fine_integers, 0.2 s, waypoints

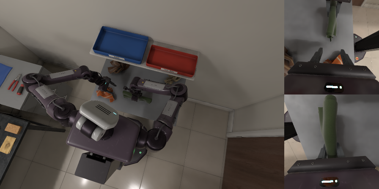R 375 -31 826, 3 0 -100, 100 -1 3, 27. L 371 165 872, -2 -57 -82, -100 2 1, 60. Base. Camera 66 -163 2041, 27 8 -96, 27 -96 0
37532,-3062,82586,22163,21952,359,2723,37130,16459,87244,18555,-18884,5727,5999,0,0,0

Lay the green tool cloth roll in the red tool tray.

37580,-3930,84927,22137,21922,435,2506,37116,16450,87246,18554,-18883,5729,5999,1,2,0
